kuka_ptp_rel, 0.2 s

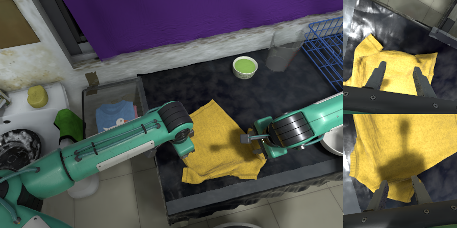R joints 87 37 -99 132 -117 81 4, 450 -93 836, 30 8 -95, 95 6 30, 45. L joints 90 44 -96 121 83 -81 1, 494 145 858, 9 -6 -99, 97 23 7, 52. Torso joints 541. Base. Camera 205 209 1536, 52 -9 -85, -25 -97 -6

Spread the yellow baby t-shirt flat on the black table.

R: PTP_REL {A1 0.23, A2 -1.52, A3 0.78, A4 -6.49, A5 5.00, A6 -1.54, A7 -7.53}
L: PTP_REL {A1 -0.38, A2 -0.49, A3 0.21, A4 -3.28, A5 1.50, A6 -0.37, A7 -1.70}
